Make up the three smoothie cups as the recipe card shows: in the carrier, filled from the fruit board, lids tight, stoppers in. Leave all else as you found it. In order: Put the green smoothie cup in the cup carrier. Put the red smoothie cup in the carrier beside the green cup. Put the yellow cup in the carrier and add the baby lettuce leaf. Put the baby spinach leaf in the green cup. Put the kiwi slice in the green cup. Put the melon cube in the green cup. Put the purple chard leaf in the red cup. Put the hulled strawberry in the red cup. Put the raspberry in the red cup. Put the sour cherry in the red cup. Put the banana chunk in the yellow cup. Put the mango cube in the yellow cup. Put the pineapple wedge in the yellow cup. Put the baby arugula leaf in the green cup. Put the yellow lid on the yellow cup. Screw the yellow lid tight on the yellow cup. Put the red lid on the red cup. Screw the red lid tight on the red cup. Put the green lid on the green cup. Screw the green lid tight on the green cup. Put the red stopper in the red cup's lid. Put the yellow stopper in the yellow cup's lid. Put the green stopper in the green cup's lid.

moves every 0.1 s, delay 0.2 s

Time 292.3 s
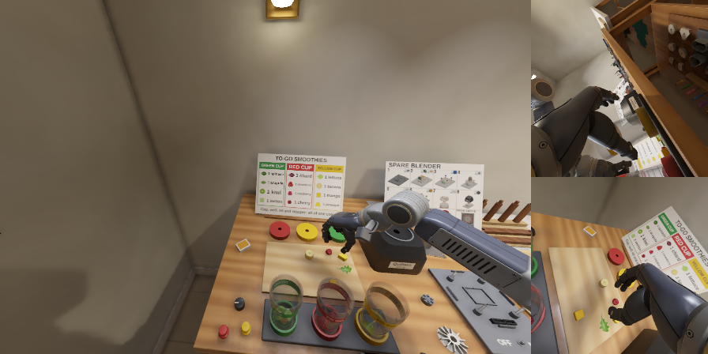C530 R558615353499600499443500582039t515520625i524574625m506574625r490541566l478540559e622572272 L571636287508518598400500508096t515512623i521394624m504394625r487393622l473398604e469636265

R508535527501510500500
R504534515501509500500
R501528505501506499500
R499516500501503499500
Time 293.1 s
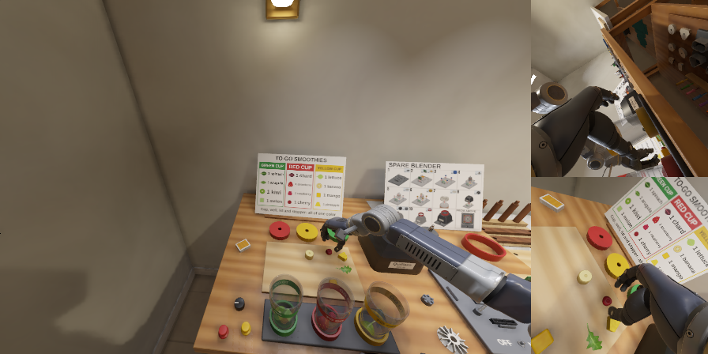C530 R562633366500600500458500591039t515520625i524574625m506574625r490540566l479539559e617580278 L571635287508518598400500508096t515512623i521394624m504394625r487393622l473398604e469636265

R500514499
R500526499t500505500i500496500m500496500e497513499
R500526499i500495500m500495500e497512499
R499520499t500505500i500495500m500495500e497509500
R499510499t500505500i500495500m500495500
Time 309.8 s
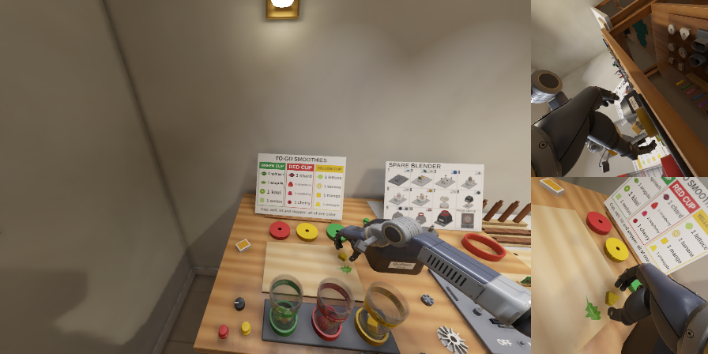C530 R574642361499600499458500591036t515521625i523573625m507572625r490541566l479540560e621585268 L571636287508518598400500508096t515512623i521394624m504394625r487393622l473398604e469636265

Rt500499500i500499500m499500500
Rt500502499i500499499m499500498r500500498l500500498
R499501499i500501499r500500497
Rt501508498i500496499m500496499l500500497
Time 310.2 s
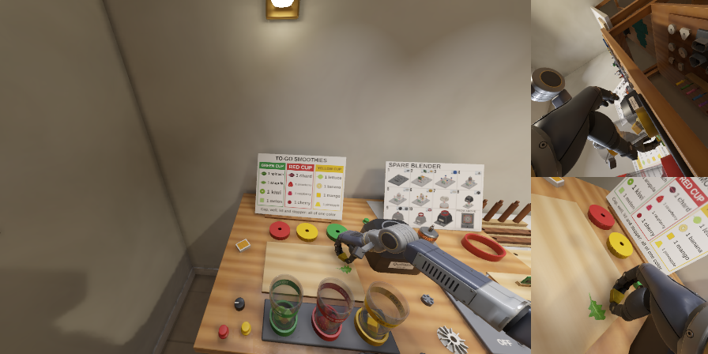C530 R575645361500600500458500591022t515527625i524564626m506564626r490540566l479540559e620587268 L571635287508517598400500508096t515512623i521394624m504394625r487393622l473398604e469636266

R499498499t500507499i500496500r500500497
R498488499500498500500l500500498e502492501
R498476498500494500500r500501498e504485501
R499464492500487500500
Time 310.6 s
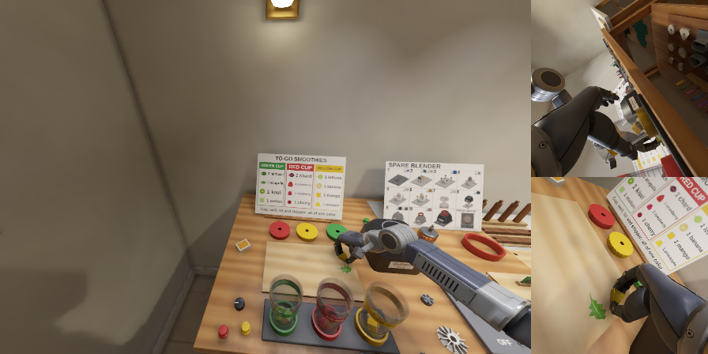C530 R574644361499600499457500590021t515528625i524564626m506564626r490540562l479540556e621586268 L571636287508518598400500508096t515512623i521394624m504394625r487393622l473398604e469636265

R499456484500482500500t501506499
R499458475500480500500
R498463467500479500500
R498467462500480500500e508489482
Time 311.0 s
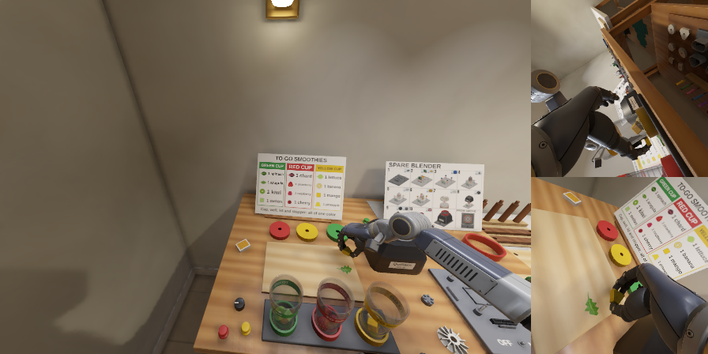C530 R574629356500600500440500580021t515528625i524564626m506564626r490541561l478540555e623580265 L571636287508518598400500508096t515512623i521394624m504394625r487393622l473398604e469636265

R498469460500480500500
R498470459499480500500
R498470458499481500500
R498470459499481500500e505491483
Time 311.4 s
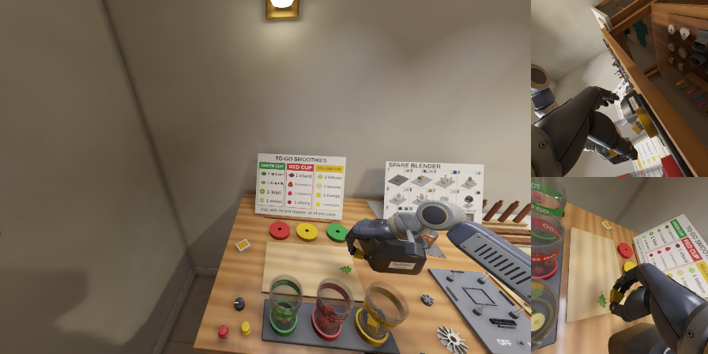C530 R574613337500600500416500554021t515528625i524564626m506564626r490541561l478540555e627576256 L571636287508518598400500508096t515512623i521394624m504394625r487393622l473398604e469636266

R498471459499480500500e504489486
R498473459499479500500e503491488
R498478460499478500500e502496490
R498495466499476500500e500504496
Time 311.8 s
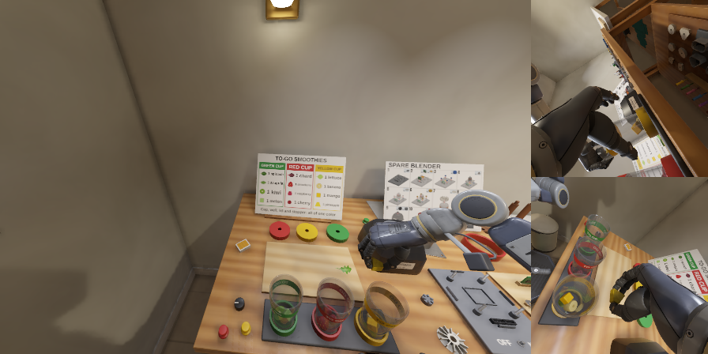C530 R574602322500600501405500530021t515528625i524564626m506564626r490541561l478540555e629572249 L571636287508518598400500508096t515512623i521394624m504394625r487393622l473398604e469636266

R499513475498476500500e499512500
R499523486498481500500e498514504
R499525495499487500500e497514506
R499515498500493500500e498510503
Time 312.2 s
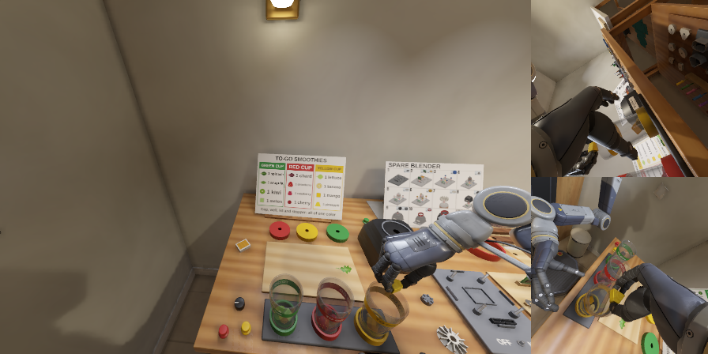C530 R574602309500600500400500496021t515528625i524564626m506564626r490541561l478540555e628576248 L571636288508518598400500508096t515512623i521394624m504394625r487393622l473398604e469636266

R498504499e499503502
Re500499501
hold
R499499499t501505499m500498499
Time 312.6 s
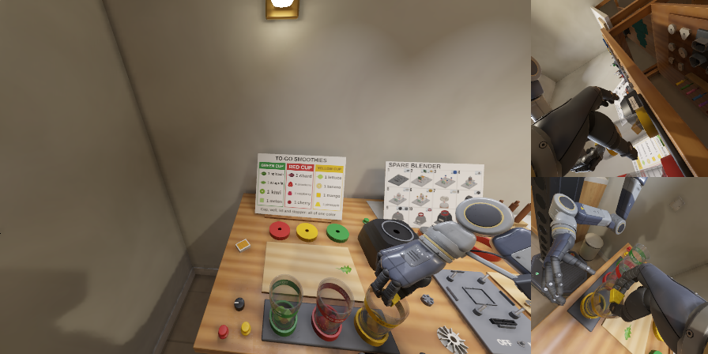C530 R573608308500600500401500486021t515528625i524564626m506564626r490541561l478540555e628578249 L571636287508518598400500508096t515512623i521394624m504394625r487393622l473398604e469636266

Rt500502500i500499500m500499500
R499498499t500499500i500501500m500501500
Rt500498500i500502500m500502500
R499498500500499500500t500497500i500504500m500504500
R499491505500496500500t500496500i500505500m500505500
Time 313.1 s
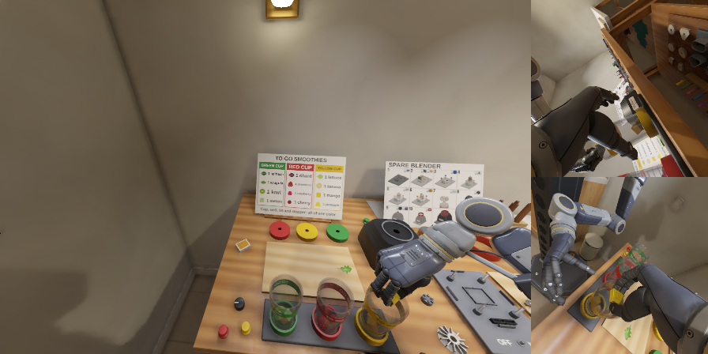C530 R574607308500600500401500487024t515526625i524565626m506565626r490541561l478540555e628578249 L571635287508518598400500508096t515512623i521394624m504394625r487393622l473398604e469636266

R498485512500492500500t500498500m500503500r500500502l500500502
R498489528500486499500t500495499i500507499m500507499l501499502
R498497544500481499500l501499503e485479555
R497501550500478500500m500504500r500500502l500500502e479470558
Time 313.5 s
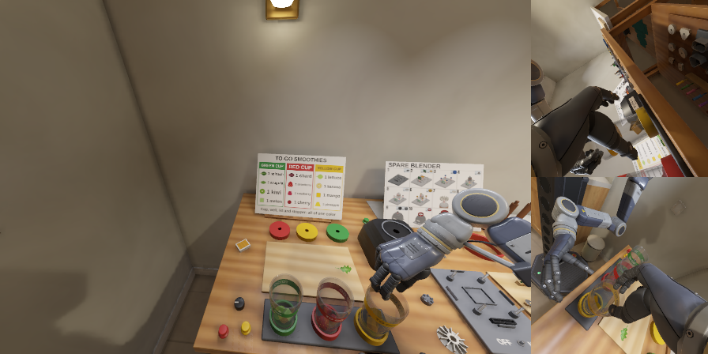C530 R573603315500600500403500474032t515523625i524571626m506570625r490541562l478539557e626575260 L571635288508517598400500508096t515512623i521394624m504394625r487393622l473398604e469636266

R497502550500477500500i499501500r500500502l500500502e472470556 Le501500500
R498508545501475500500e465476555
R498516539501474500500r500499501e461487549
R499528531501474499500r500499501e460499543
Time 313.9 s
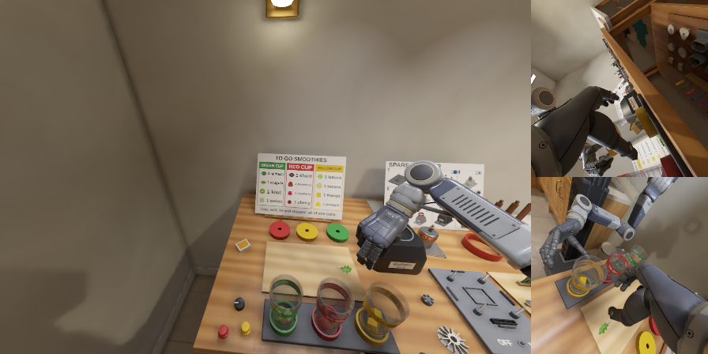C530 R573606337499600499419499442040t515520624i524574625m507574625r490541565l479539559e614563284 L571636287508518598400500508096t515512623i521394624m504394625r487393622l473398604e469636265

R499538524501474499500e461506536
R499545516501475499500r500500501e466511527
R499547509501478499500e472516519
R500541503501483500500e480518514
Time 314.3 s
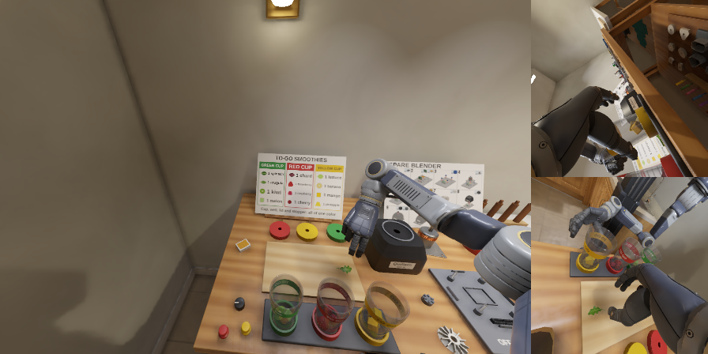C530 R572621348500600499447499415040t515519624i523574625m507574625r490540566l479539559e597564300 L571635287508518598400500508096t515512623i521394624m504394625r487393622l473398604e469636265

R500530500500487500500
R499516499500493500500
hold
hold
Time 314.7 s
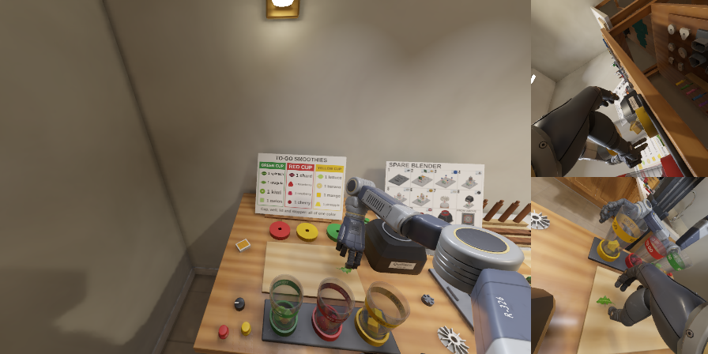C530 R573635349500600499465499406040t515519624i523574625m506574625r490540566l479539559e591570304 L571635287508518598400500508096t515512623i521394624m504394625r487393622l473398604e469636265

R499499499501500499500
R499499499
hold
R499501499
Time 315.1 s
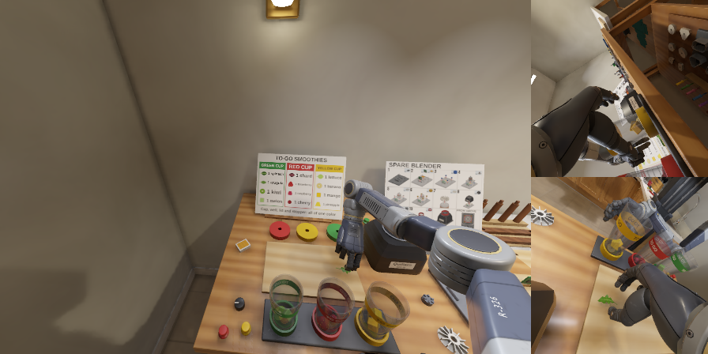C530 R573635350500600500466500406040t515519624i523574625m506574625r490540566l479539559e591570304 L571635287508518598400500508096t515512623i521394624m504394625r487393622l473398604e469636265

R500512499
R501524500
R501523500
R500516499t500504500i500496500m500495500
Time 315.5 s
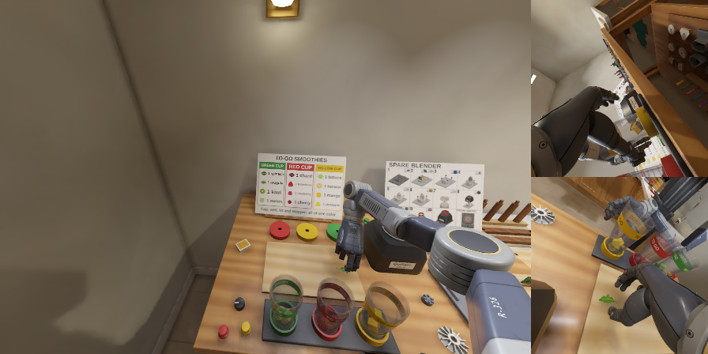C530 R573641350500600500465500406040t515519624i523574625m506574625r490540566l479539559e590573304 L571635287508518598400500508096t515512623i521394624m504394625r487393622l473398604e469636265

R499508499t500511500i500488500m500488500
Rt500511500m500488500
Rt500510501i500488500m500488500
Rt500509501i500494500m500494500
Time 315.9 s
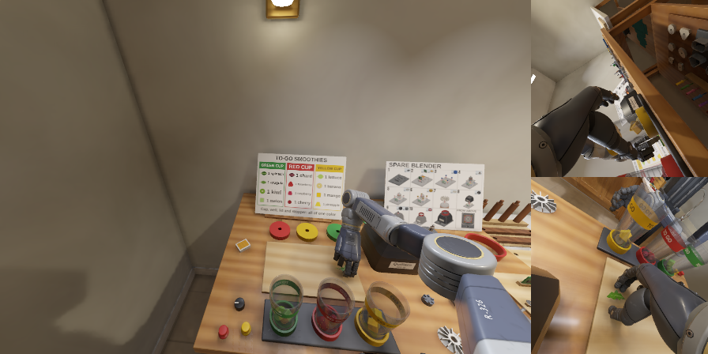C530 R573645350500600500465500406026t515526624i523567626m507567626r490540566l479539559e588576305 L571635287508518598400500508096t515512623i521394624m504394625r487393622l473398604e469636265

Rt500503500i500495500m500495500
Ri500499499m500498499
Rt500502498i500498499m500497498r500500499l500500499
Rm500498499r500500498l500501498
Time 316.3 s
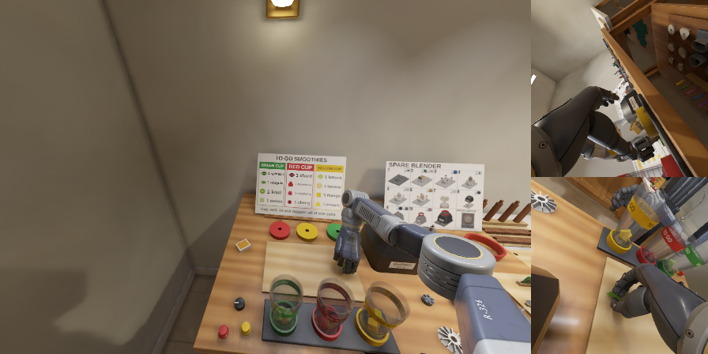C530 R573645350500600500465500406010t515533625i523559626m507559626r490540566l479539559e588576305 L571635287508518598400500508096t515512623i521394624m504394625r487393622l473398604e469636265

R499499498t500504499i500498500m500498499r500500497
Rl501501498
R499498499
Rm499497499
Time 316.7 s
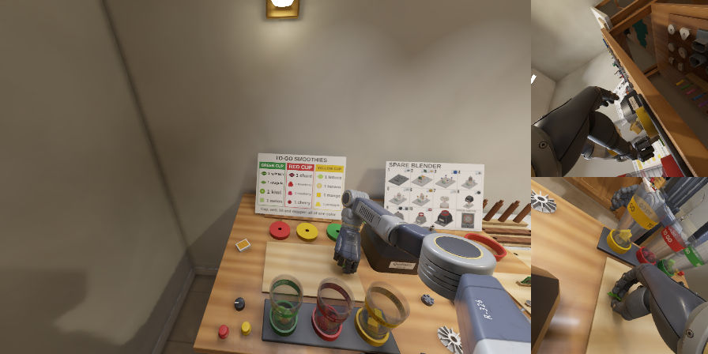C530 R573645350500600500465500406009t515534624i524558625m507558626r490540564l478540558e589576304 L571635287508518598400500508096t515512623i521394624m504394625r487393622l473398604e469636265

R499497499
hold
R499497498
R499497498
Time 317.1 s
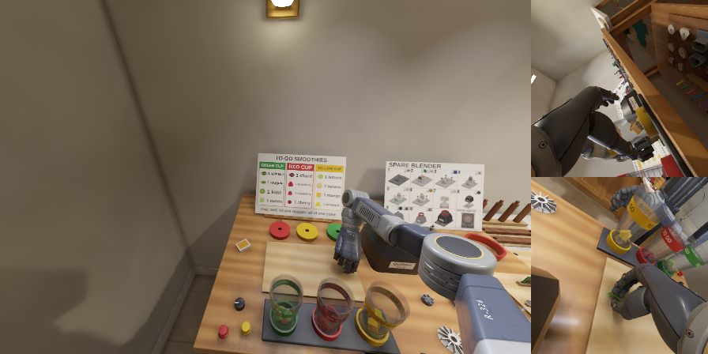C530 R573645350500600500465500406009t515534624i524557625m506558626r490540563l479540557e589576305 L571635287508518598400500508096t515512623i521394624m504394625r487393622l473398604e469636265

R499496499
R499495499
R498494499
R498492499
